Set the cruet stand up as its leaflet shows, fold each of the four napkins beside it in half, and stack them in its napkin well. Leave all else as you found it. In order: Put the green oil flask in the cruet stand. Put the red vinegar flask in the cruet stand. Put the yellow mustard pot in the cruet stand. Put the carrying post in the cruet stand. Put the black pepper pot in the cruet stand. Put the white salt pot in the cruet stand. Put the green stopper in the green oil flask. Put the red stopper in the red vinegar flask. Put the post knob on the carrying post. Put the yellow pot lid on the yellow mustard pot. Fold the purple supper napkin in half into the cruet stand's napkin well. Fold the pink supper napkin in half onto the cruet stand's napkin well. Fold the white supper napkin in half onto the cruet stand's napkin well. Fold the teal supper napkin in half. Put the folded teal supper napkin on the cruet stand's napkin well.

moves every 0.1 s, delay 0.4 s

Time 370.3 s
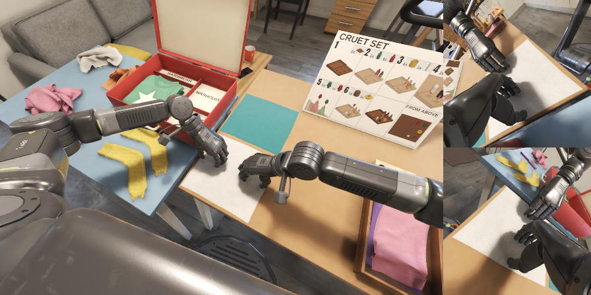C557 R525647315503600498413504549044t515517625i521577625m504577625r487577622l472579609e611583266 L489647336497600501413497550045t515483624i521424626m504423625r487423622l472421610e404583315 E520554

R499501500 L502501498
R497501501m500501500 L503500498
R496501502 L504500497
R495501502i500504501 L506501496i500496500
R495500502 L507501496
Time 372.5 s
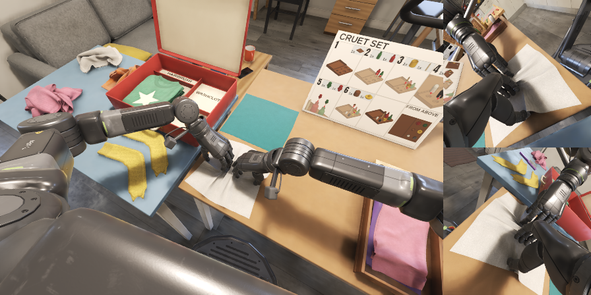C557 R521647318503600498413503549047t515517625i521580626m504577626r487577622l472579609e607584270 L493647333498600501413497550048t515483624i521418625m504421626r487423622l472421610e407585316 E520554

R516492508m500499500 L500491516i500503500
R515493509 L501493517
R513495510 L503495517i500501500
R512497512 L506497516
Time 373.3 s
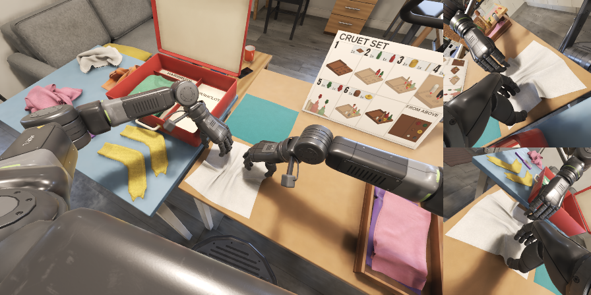C557 R530640323503600498413503549045t515517625i521577625m504577625r487577622l472579609e612578268 L493641344497600502413496550045t515483624i521423625m504423625r487423622l472421610e409582319 E520554

R509502514 L509502514
R508504512 L508503512
R505508507e496501503 L505507508
R503510503 L502510503
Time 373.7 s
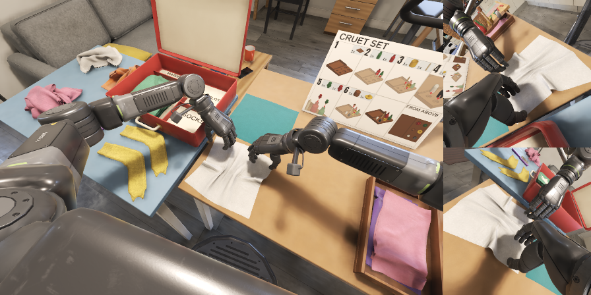C557 R534641330503600498413504549045t515517625i521577625m504577625r487577622l472579609e611578269 L496641351496600502413496550045t515483624i521423625m504423625r487423622l472421610e416583322 E520554

R501510500 L501511500
R500509499 L500509499
hold
R500501499
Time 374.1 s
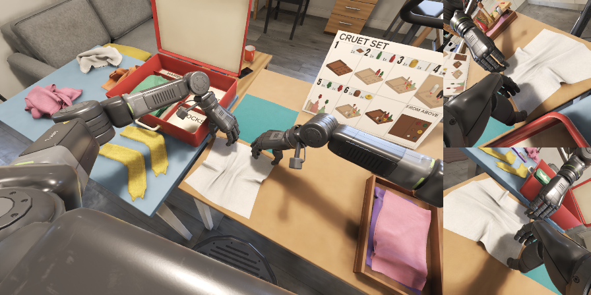C557 R536643335503600498413503549045t515517625i521577625m504577625r487577622l472579609e609578270 L499644356496600502413496550045t515483624i521423625m504423625r487423622l472421610e421584324 E520554

hold
hold
R501498498 L501497498
R502497498 L502496498
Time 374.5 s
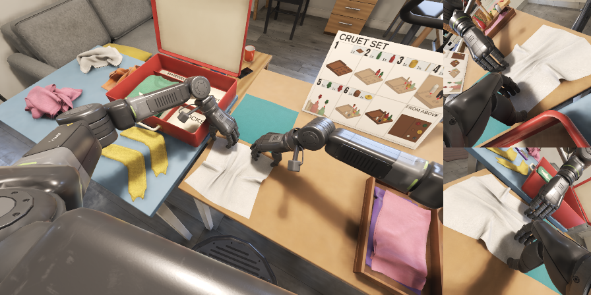C557 R537647335503600498413504549045t515517625i521577625m504577625r487577622l472579609e608580270 L499647356496600502413496550045t515483624i521423625m504423625r487423622l472421610e422586323 E520554

R503496498 L504494497
R504497497 L506494496
R505498497 L508495495
R506499496 L509497495e503498502
R506499496 L509498495e504498503
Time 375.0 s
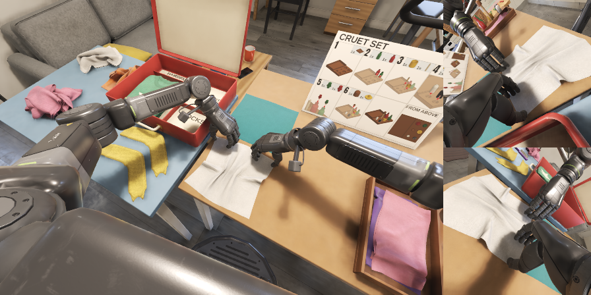C557 R537646335503600498413504549045t515517625i521577625m504577625r487577622l472579609e609580270 L499646356496600502413496550045t515483624i521423625m504423625r487423622l472421610e422586323 E520554

R506499496 L509499495
R505500497 L508502495500500499500
R504501497 L505503497
R503502498 L502504498
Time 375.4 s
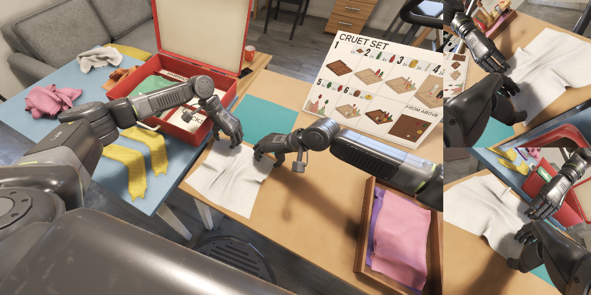C557 R539646334503600498413504549045t515517625i521577625m504577625r487577622l472579609e610579269 L502645354496600502413495550045t515483624i521423625m504423625r487423622l472421610e423585324 E520554

R502501498 L501504498
hold
R500500499
hold
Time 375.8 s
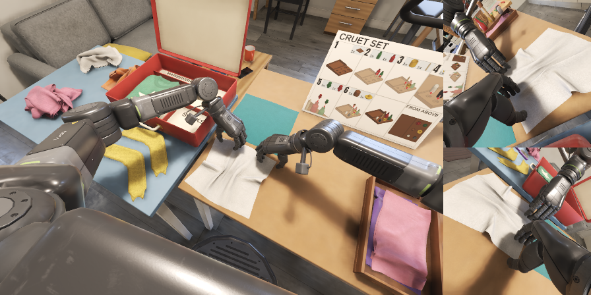C557 R541646333503600498413503549045t515517625i521577625m504577625r487577622l472579609e612579267 L505646353497600502413496550045t515483624i521423625m504423625r487423622l472421610e425586324 E520554

hold
hold
R500500499 L500501499
R500502499 L500502499
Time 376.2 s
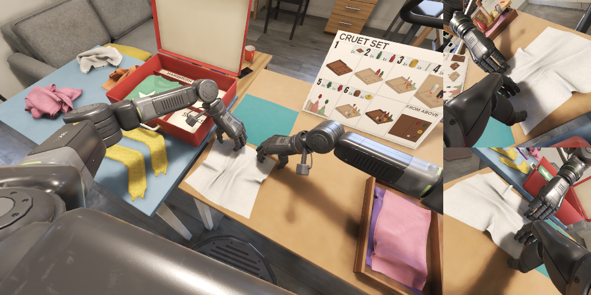C557 R541647333503600498413503549045t515517625i521577625m504577625r487577622l472579609e612580267 L505647353497600502413496550045t515483624i521423625m504423625r487423622l472421610e425586324 E520554

R500502499 L500502499
R500501499
L501501499
L502501498
L504501497m499499500
R501501499 L505501496
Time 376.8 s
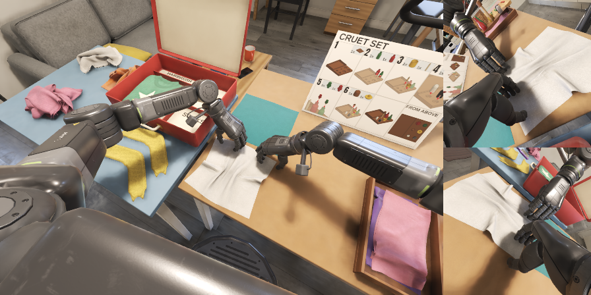C557 R541647333503600498413503549045t515517625i521576625m504577625r487577622l472579609e612580267 L505647353497600502413497550045t515483624i521423625m504424625r487423622l472421610e425587324 E520554

L507500495i501497500m499498500
Rm501501501 L508500495i501495501
Ri499502501 L508501495m500497501
L508501495i500494501
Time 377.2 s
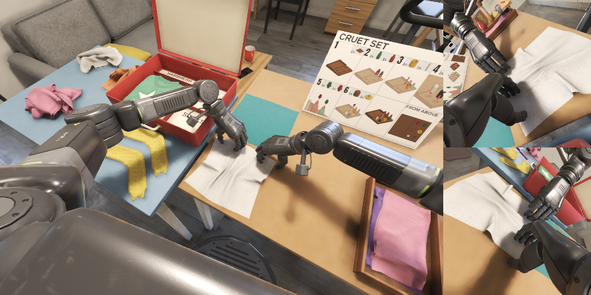C557 R541647333503600498413503549044t515517625i521576625m504576625r487577622l472579609e612580267 L506648352497600502413497550043t515483624i521426625m504425625r487423622l472421610e426587324 E520554

L508500494
R501500499 L509500493i500492501m501497501
Rm500501501 L508501494i500493500
Ri500502500 L507501495i500493500
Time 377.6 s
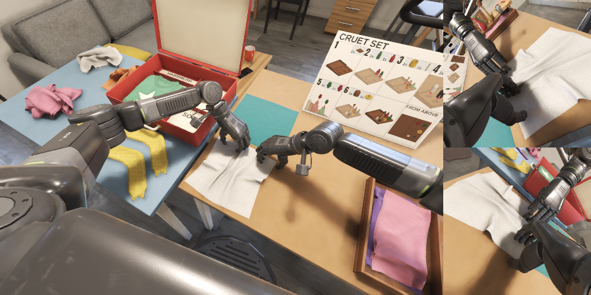C557 R541647333502600498413503549044t515517625i521576625m504576625r487577622l472579609e612580267 L509648351497600502413496550043t515483624i521427625m503424625r487423622l472421610e427587324 E520554

hold
hold
hold
Rm499502500 Lm499497500
